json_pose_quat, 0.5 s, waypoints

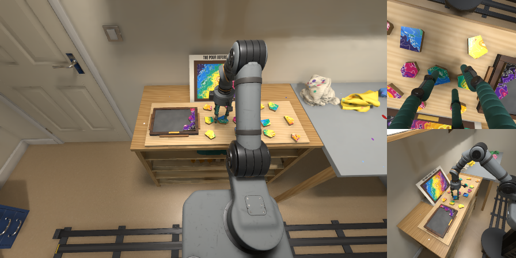R 605 2 90, -1 0 -100, -82 58 1, 59. Base. Camera 12 167 814, 58 -2 -82, -3 -100 0
{"arm": {"position": [0.605, 0.002, 0.090], "rotation": [0.003, 0.460, -0.888, -0.002], "gripper": 0.059}, "base": [0.000, 0.000, 0.000]}

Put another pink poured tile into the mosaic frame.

{"arm": {"position": [0.627, -0.105, 0.077], "rotation": [0.006, 0.287, -0.958, -0.002]}}
